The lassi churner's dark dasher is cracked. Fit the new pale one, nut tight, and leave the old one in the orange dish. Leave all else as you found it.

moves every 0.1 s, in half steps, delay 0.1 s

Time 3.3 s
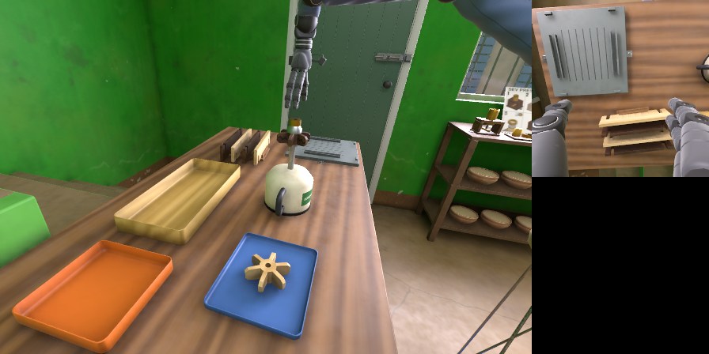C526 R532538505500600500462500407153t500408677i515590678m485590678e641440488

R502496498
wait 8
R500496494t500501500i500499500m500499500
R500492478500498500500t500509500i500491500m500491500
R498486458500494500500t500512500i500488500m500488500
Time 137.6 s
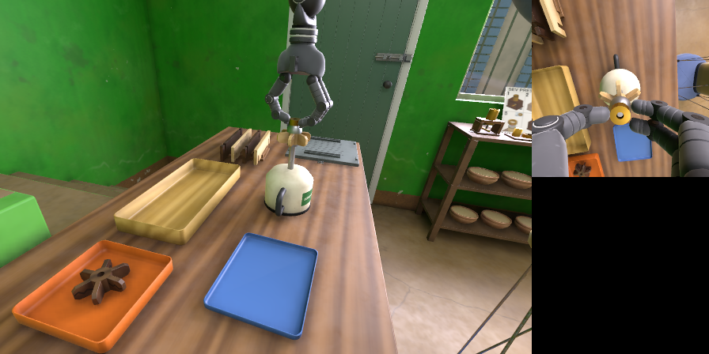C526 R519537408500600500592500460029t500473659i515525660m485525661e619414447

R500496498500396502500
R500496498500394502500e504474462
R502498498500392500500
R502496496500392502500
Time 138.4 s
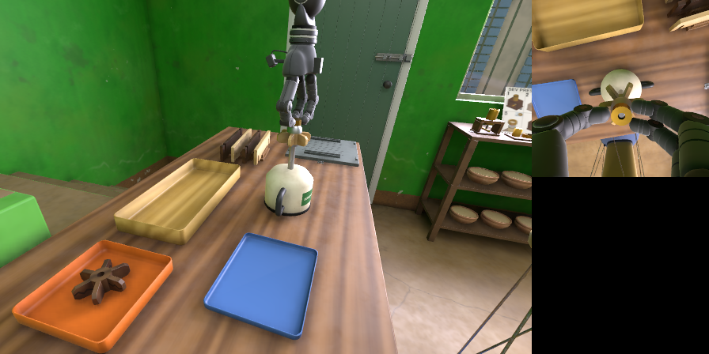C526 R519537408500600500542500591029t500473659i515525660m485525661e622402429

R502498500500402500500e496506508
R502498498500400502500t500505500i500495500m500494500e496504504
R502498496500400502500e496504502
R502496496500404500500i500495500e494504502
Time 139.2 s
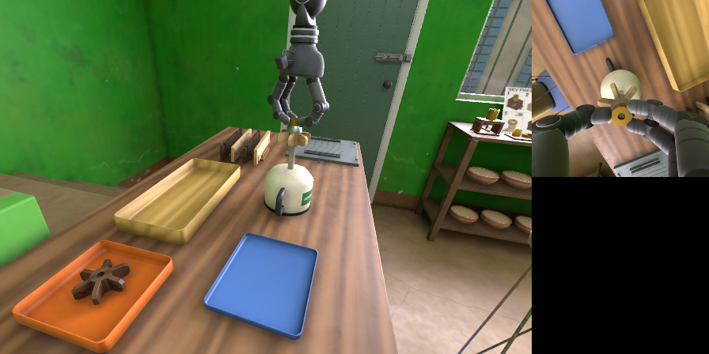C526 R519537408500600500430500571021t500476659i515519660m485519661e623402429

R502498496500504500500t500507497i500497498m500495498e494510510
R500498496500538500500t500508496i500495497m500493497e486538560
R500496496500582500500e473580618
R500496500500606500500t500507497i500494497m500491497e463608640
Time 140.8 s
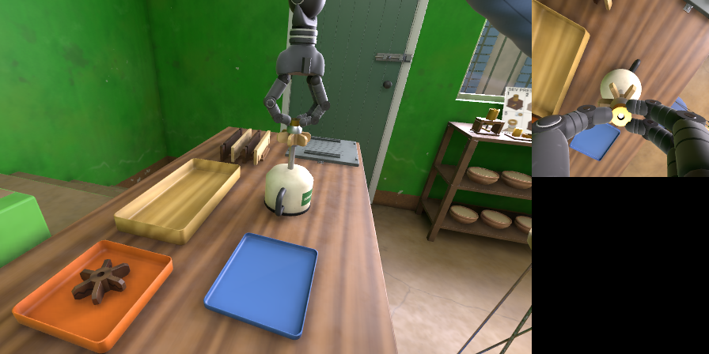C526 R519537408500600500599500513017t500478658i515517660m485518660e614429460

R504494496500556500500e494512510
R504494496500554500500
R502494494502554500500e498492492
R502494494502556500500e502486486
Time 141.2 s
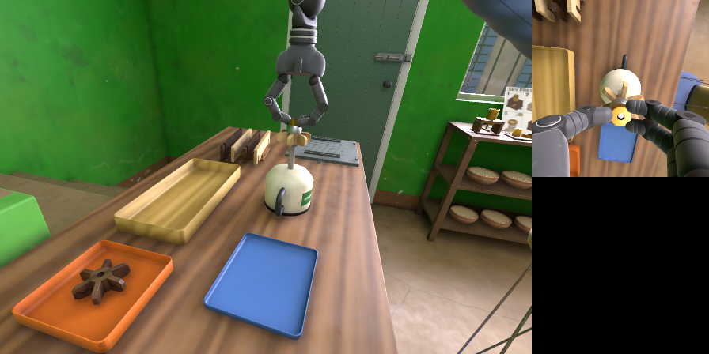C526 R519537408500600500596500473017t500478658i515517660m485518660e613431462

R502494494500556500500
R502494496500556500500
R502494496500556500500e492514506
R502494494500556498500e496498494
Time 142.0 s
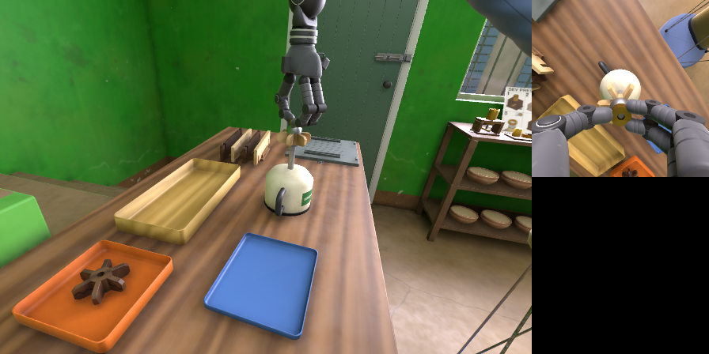C526 R519538408500600500548500412017t500478658i515516660m485517660e614429461

R500494494500554500500e494508502
R500494494500556500500e500490490
R500494494500556498500e500490490
R500494496500554498500
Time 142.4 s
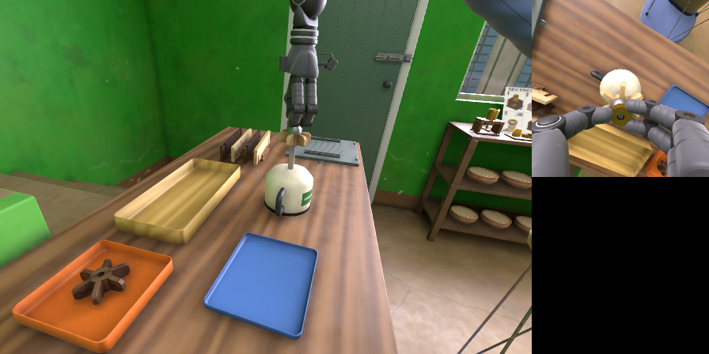C526 R519538408500600500510500400017t500478658i515516660m485518660e614429461

R500498496500482500500
hold
R502496496
hold
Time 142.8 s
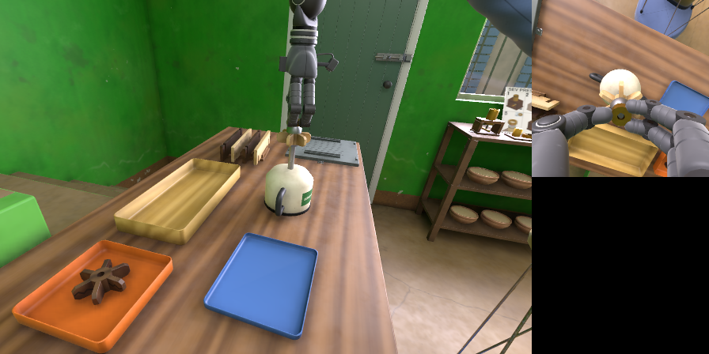C526 R519538408500600500508500400017t500478658i515517660m485517660e614429461

hold
R502496496500518500500
R502494494500532500500
R500494494500524498500
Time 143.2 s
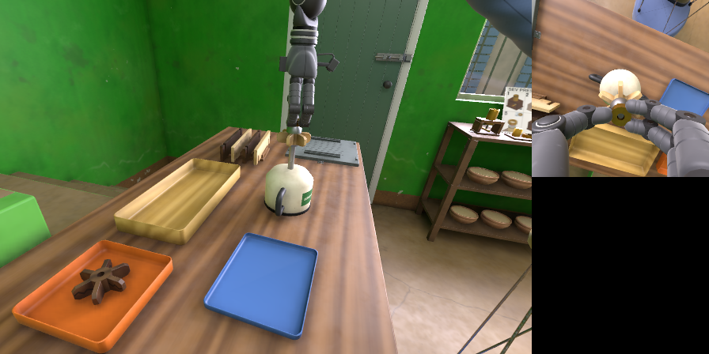C526 R519538408499600500500500400017t500478658i515516660m485518660e614429461

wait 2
R500492496t500505498i500496497m500495498
R500492496500502500500t500502499i500499499m500498499
Rt500499500i500501500m500501500
Rt500498500i500502500m500502500
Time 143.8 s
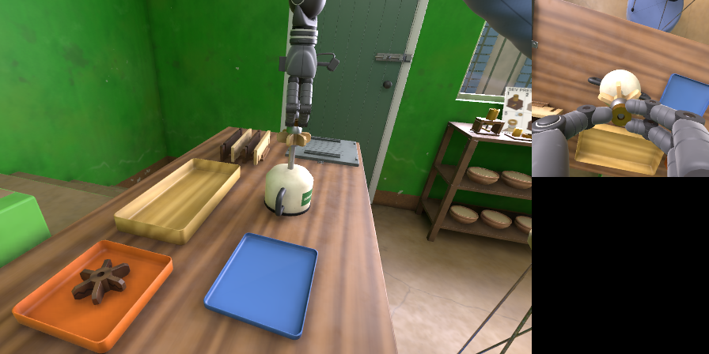C526 R519538408500600500493500400018t500477658i515516660m485518660e613430462

Rt500497500i500504500m500503500
Rt500496499i500505499m500504499
Rt500488500i500516499m500513500
R502498498t500487501m500512500
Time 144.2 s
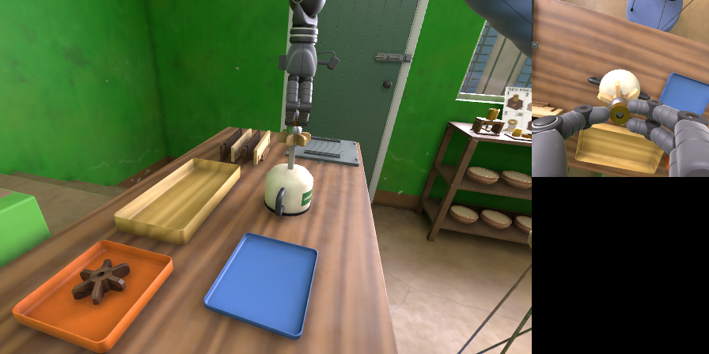C526 R519537407500600500492500400026t500473658i515520660m485522660e613430461

Rt500494501i500510500
R502492498
R502480496t500503499
R502464498t500498504i500507509m500508508e510480488
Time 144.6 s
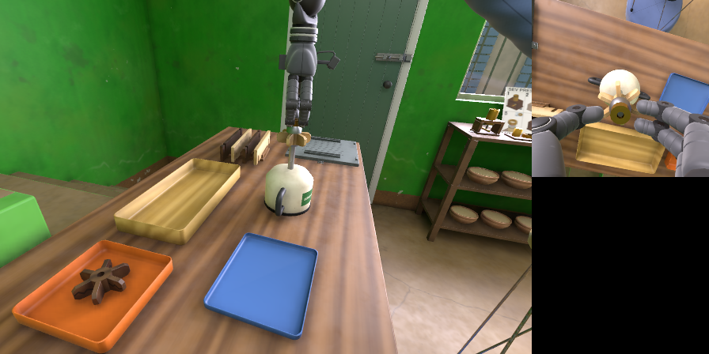C526 R519536408500600500492500400046t500465659i515533660m485532660e613430461

R502448502t500491513i500515518m500515518e524454472
R504436518t500482517i500518516m500518516e532450472
R508432550i500512509e540464494
R512436580i500506503m500506503e544478514
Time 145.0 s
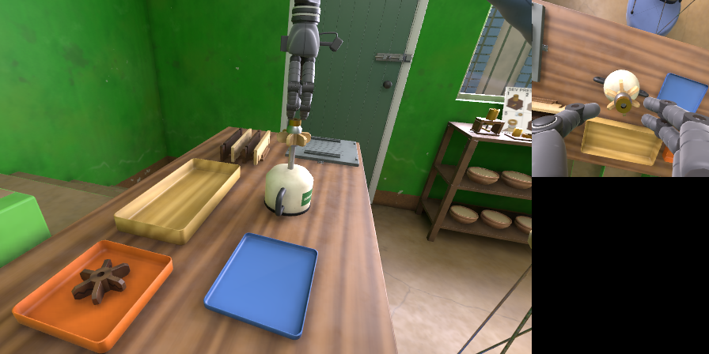C526 R520526410500600500492500400074t500453673i515549677m485549677e618422457

R515444602e546484520
R515450602m500501500e542488516
R515456592t500499500e534490512
R512462574e524492508
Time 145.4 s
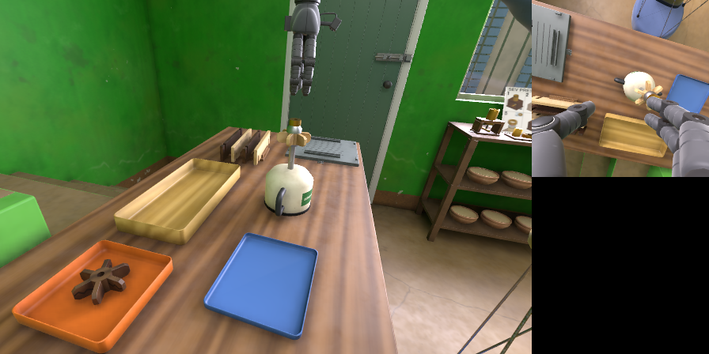C526 R523515431500600499492499400083t500447676i515553678m485553678e629418461

R508472554e514494502
R506482534t500499500
R502490516
hold
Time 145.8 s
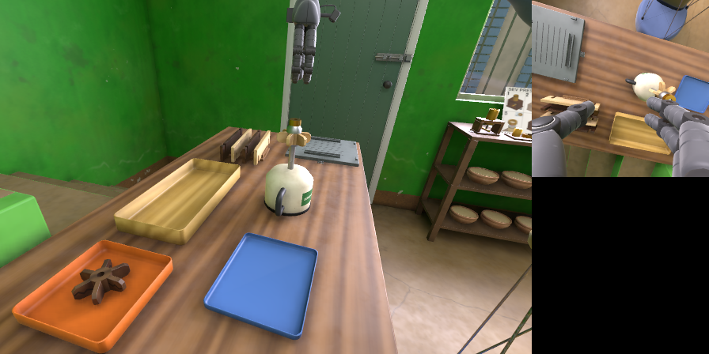C526 R524510442500600499492499400085t500446677i515553678m485553678e633416462

R502498496
hold
hold
hold
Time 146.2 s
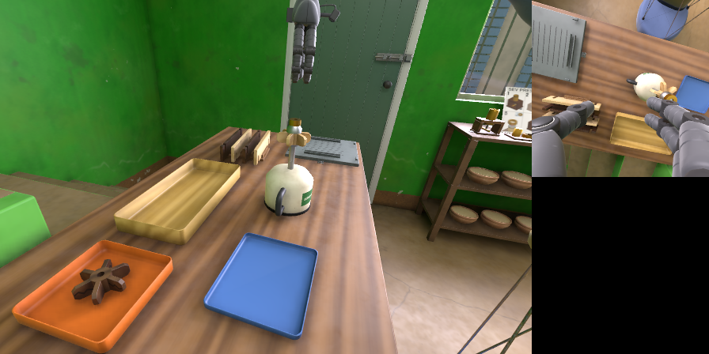C526 R524510442500600500492500400085t500445677i515553678m485553678e633416462

R502498498
hold
R502496498
hold
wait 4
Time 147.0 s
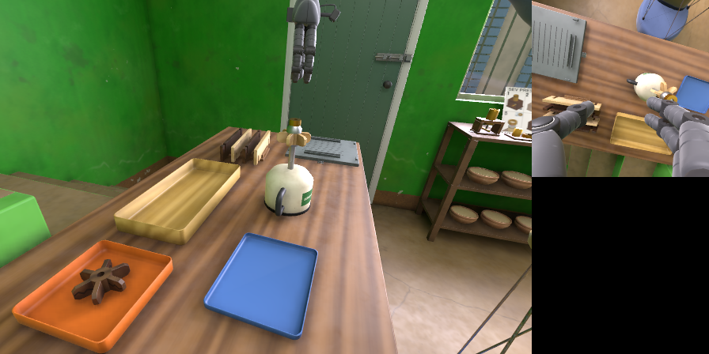C526 R524510442500600500492500400085t500445677i515553678m485553678e633416462

hold
hold
hold
hold
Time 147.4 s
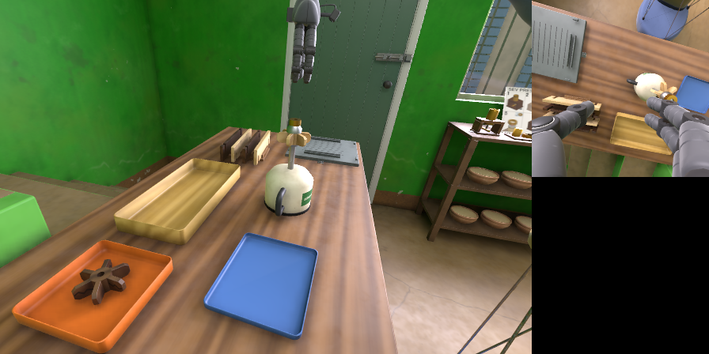C526 R524510442500600500492500400085t500445677i515553678m485553678e633416462

done
